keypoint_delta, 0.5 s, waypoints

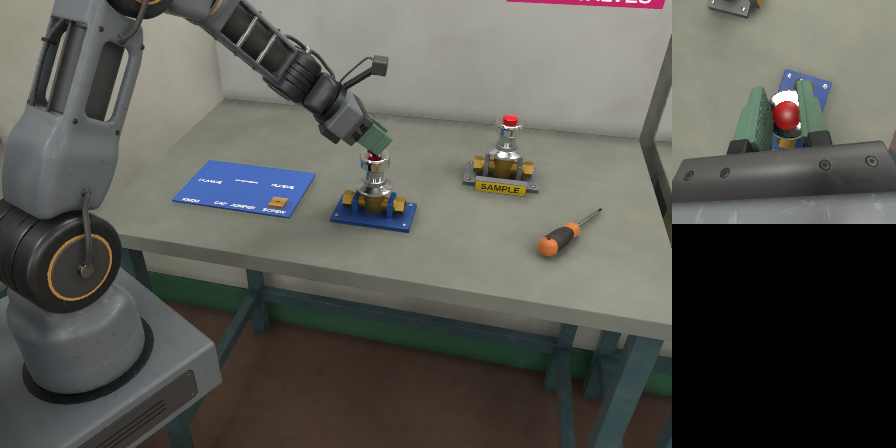R 62 453 898, 73 67 12, 17 0 -99, 25. Base. Camera 1430, -1 57 82, 100 2 0

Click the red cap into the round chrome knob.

R500514500504500475496500526 B500500500
